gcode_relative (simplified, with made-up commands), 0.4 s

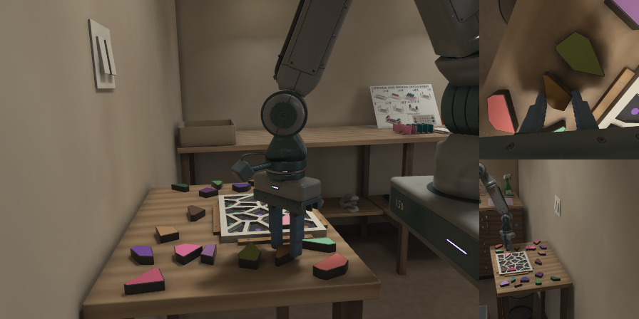R 423 71 22, 0 0 -100, 63 -78 0, 33. Base. Camera 494 641 288, 1 -98 -20, -100 0 -3

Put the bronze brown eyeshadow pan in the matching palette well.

G91 G1 X-0.1 Y-0.5 Z10.2 A0.0 B0.0 C0.0 S27.1
